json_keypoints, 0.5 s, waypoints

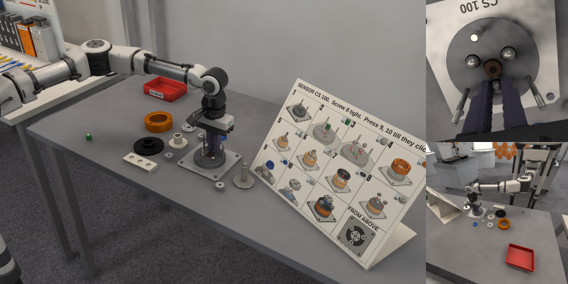R 693 -403 38, 0 0 -100, -1 100 0, 12. Base. Camera -76 -909 693, 69 46 -57, 55 -83 0
{"arm": {"points": [693.3, -402.9, 158.4, 693.6, -419.2, 38.4, 693.3, -386.9, 38.4]}, "base": [0.0, 0.0, 0.000]}

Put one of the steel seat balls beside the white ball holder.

{"arm": {"points": [682.4, -386.1, 218.4, 682.4, -401.0, 98.5, 682.3, -371.8, 98.4]}, "base": [0.2, -0.2, 0.000]}
